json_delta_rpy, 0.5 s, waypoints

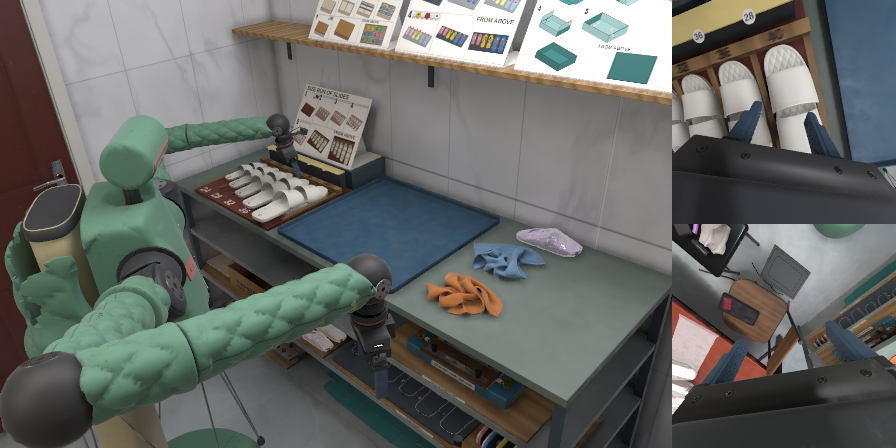R 491 -552 275, 0 0 -100, 0 100 0, 110. L 554 721 155, 26 15 -95, 2 -99 -15, 60. Base. Camera 296 -1325 1043, 17 86 -49, 97 -23 -8

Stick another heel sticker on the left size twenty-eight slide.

{"right": {"position": {"x": 0.5, "y": 0.4, "z": -0.2}, "rotation": {"roll": 0.0, "pitch": -0.1, "yaw": 0.0}}, "left": {"position": {"x": 52.8, "y": 49.1, "z": 0.0}, "rotation": {"roll": 29.3, "pitch": -1.8, "yaw": -35.2}, "grip": 0.33}, "base": {"forward": -0.1, "left": 0.1, "turn_left": 0.1}}
